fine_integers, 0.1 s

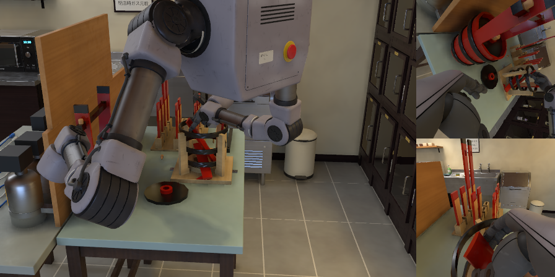R 537 -355 195, 52 30 -80, 55 -83 5, 38, tips 15 21 124, 23 73 125, 5 74 125, -12 43 56, -28 40 50. L 278 163 287, -30 -95 -8, -72 17 67, 96, tips 15 12 123, 26 -105 124, 5 -106 125, -16 -106 122, -40 -102 103. Base. Camera -648 813 795, 64 -68 -37, -73 -69 0
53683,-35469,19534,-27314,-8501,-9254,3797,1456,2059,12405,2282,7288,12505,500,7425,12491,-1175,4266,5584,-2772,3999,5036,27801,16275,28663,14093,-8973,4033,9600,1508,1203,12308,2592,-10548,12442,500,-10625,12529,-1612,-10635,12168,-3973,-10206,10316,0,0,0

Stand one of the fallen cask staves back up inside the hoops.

53625,-35615,20581,-26740,-8728,-9438,2284,1756,4894,11608,2191,5991,12225,500,5969,12033,-1160,4229,5615,-2731,3927,5084,27803,16267,28664,14093,-8973,4035,9600,1500,1197,12309,2592,-10542,12444,500,-10619,12530,-1612,-10633,12168,-3972,-10202,10319,10,-5,3
